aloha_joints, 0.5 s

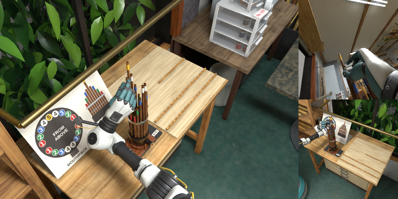R joints 42 31 36 -109 -96 149, 476 -622 407, 8 -96 27, -62 16 77, 13, tips 15 27 124, 15 66 126, 6 44 74, -10 40 66, -21 39 59. Torso joints 360. Base. Camera 139 -11 1136, 24 -60 -76, -93 -37 0
[0.734, 0.542, 0.633, -1.905, -1.668, 2.593, 0.14, 0.015, 0.027, 0.124, 0.015, 0.066, 0.126, 0.006, 0.044, 0.074, -0.010, 0.040, 0.066, -0.021, 0.039, 0.059, 0.360, 0.000, 0.000, 0.000]

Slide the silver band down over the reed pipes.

[0.756, 0.554, 0.596, -1.905, -1.657, 2.615, 0.14, 0.015, 0.026, 0.124, 0.016, 0.067, 0.126, 0.006, 0.044, 0.074, -0.010, 0.040, 0.066, -0.021, 0.039, 0.059, 0.360, 0.000, 0.000, 0.000]
